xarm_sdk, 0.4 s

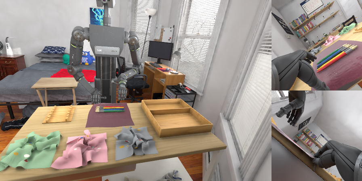R 308 -83 0, 91 0 -40, 40 0 91, 0, tips 13 38 104, 18 42 105, 3 38 105, -11 38 102, -24 39 92. L 340 80 49, 44 -17 -88, -90 0 -44, 81, tips 12 9 104, 18 -88 105, 3 -89 105, -11 -89 103, -23 -82 89. Base. Camera 1273 -71 499, -89 26 -37, 25 96 8
right.set_servo_cartesian([307.6, -82.9, 0.1, 113.9, 0.2, 89.8])
right.set_gripper_position(0)
right.move_thumb(12.7, 37.6, 103.7)
right.move_index(18.1, 42.0, 105.5)
right.move_middle(3.3, 37.8, 104.9)
right.move_ring(-10.5, 37.8, 102.2)
right.move_little(-23.6, 39.5, 91.9)
left.set_servo_cartesian([339.9, 80.3, 49.3, -153.4, -8.6, -94.4])
left.set_gripper_position(850)
left.move_thumb(12.5, 9.0, 103.5)
left.move_index(17.5, -87.8, 104.7)
left.move_middle(3.4, -88.8, 105.3)
left.move_ring(-10.7, -88.8, 102.7)
left.move_little(-22.9, -82.4, 88.6)
base.move(0.0, 0.0, 0.0)

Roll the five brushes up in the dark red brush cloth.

right.set_servo_cartesian([308.1, -82.9, -0.2, 113.9, 0.1, 89.8])
right.move_thumb(18.9, 74.1, 77.9)
right.move_index(14.6, 17.9, 91.7)
right.move_middle(4.9, 26.7, 97.8)
right.move_ring(-10.5, 37.7, 102.2)
right.move_little(-23.5, 39.4, 91.9)
left.set_servo_cartesian([317.4, 91.5, 46.5, -147.8, -6.5, -94.1])
left.set_gripper_position(703)
left.move_thumb(12.5, -2.1, 104.4)
left.move_index(17.6, -80.1, 104.8)
left.move_middle(3.4, -80.6, 105.3)
left.move_ring(-10.7, -80.9, 102.1)
left.move_little(-23.2, -76.4, 90.9)
base.move(-0.1, 0.0, 0.0)
